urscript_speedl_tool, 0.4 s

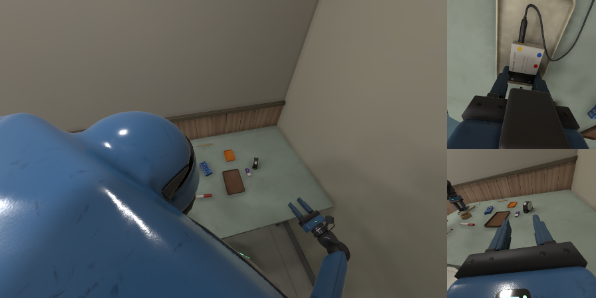R 356 733 277, -44 9 89, 90 1 44, 47. L -434 849 526, 0 100 0, 91 0 42, 49. Base. Camera 885, 0 76 65, 100 0 0

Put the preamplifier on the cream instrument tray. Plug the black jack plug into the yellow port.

speedl(in_tool([0.000, 0.000, 0.000, 0.00, 0.00, 0.00]), a=5) # right
rq_move(129) # right
speedl(in_tool([-0.003, -0.001, 0.021, 0.01, 0.03, 0.00]), a=5) # left
rq_move(148) # left
set_base([0.000, 0.000, 0.000])
